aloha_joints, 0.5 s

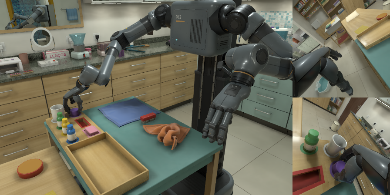R joints 46 48 -70 83 28 -74 104, 646 -277 51, -1 1 -100, 69 -73 -1, 37, tips 17 17 124, 26 70 125, 6 71 124, -13 42 57. L joints -20 53 15 128 44 -71 25, 459 436 204, 1 -1 -100, -99 -12 0, 96, tips 17 13 122, 29 -106 123, 6 -107 125, -18 -107 121. Torso joints 729. Base. Camera 969 755 544, -56 -73 -39, -79 61 -2
[-0.344, 0.921, 0.267, 2.239, 0.764, -1.235, 0.430, 1.00, 0.017, 0.013, 0.122, 0.029, -0.106, 0.123, 0.006, -0.107, 0.125, -0.018, -0.107, 0.121, 0.798, 0.840, -1.213, 1.454, 0.489, -1.291, 1.820, 0.39, 0.017, 0.017, 0.124, 0.026, 0.070, 0.125, 0.006, 0.071, 0.124, -0.013, 0.042, 0.057, 0.729, 0.000, 0.000, 0.000]

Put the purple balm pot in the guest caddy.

[-0.344, 0.920, 0.268, 2.239, 0.764, -1.235, 0.430, 1.00, 0.017, 0.013, 0.122, 0.029, -0.106, 0.123, 0.006, -0.107, 0.125, -0.018, -0.107, 0.121, 0.794, 0.838, -1.214, 1.449, 0.484, -1.284, 1.822, 0.24, 0.019, 0.034, 0.121, 0.025, 0.063, 0.123, 0.006, 0.062, 0.122, -0.013, 0.042, 0.057, 0.729, 0.000, 0.000, 0.000]
